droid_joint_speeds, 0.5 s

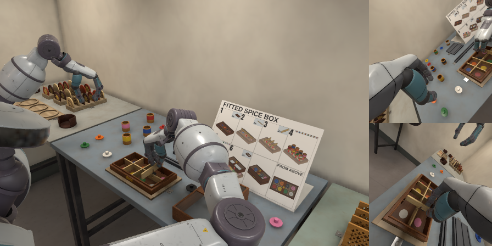R joints 121 9 -79 90 100 -64 -33, 651 286 872, 7 6 -100, -33 94 4, 0, tips 21 47 152, 34 67 154, 7 67 154. L joints 5 75 76 115 88 -97 10, 496 620 1066, 0 0 -100, -100 0 0, 36, tips 21 -30 153, 30 -86 155, 6 -86 154. Torso joints 254. Base. Camera 238 -608 1511, 47 77 -43, 86 -51 1

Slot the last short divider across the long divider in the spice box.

[-0.03, -0.01, 0.01, -0.04, 0.06, -0.04, -0.01, 1.00, 0.000, 0.000, 0.000, 0.000, 0.000, 0.000, 0.000, 0.000, 0.000, 0.00, 0.00, 0.00, 0.00, 0.00, 0.00, 0.00, 0.70, 0.000, 0.000, 0.000, 0.000, 0.000, 0.000, 0.000, 0.000, 0.000, 0.000, 0.000, 0.000, 0.000]
